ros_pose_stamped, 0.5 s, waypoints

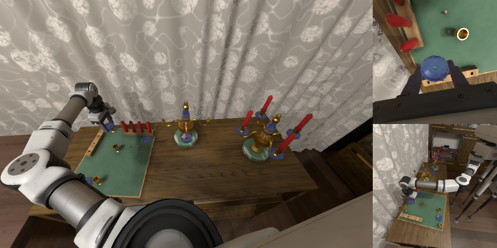R 841 233 902, 1 0 -100, -94 35 0, 53. Base. Camera 247 -23 1444, 66 -20 -73, -29 -96 0
pose: {position: {x: 0.8411, y: 0.2333, z: 0.9015}, orientation: {x: -0.569, y: 0.822, z: 0.000, w: 0.003}}
gripper: {position: 0.0527}
base: {forward: 0.0000, left: 0.0000, turn_left: 0.000}

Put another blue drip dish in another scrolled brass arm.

pose: {position: {x: 0.8202, y: 0.1418, z: 0.9674}, orientation: {x: -0.455, y: 0.890, z: -0.005, w: -0.005}}
gripper: {position: 0.0481}
